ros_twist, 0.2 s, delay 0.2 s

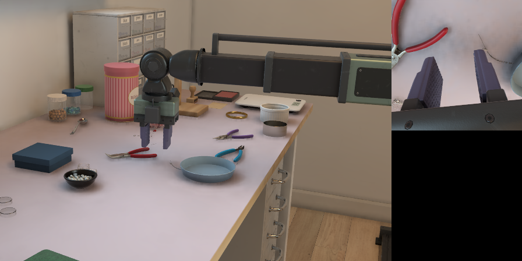R 701 94 50, 0 -1 -100, -99 -17 0, 40. Camera 223 1217 433, 31 -91 -28, -94 -33 4

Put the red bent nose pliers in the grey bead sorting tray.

twist: {linear: {x: 0.127, y: 0.016, z: 0.000}, angular: {x: 0.04, y: 0.00, z: -1.32}}
gripper: {position: 0.044}
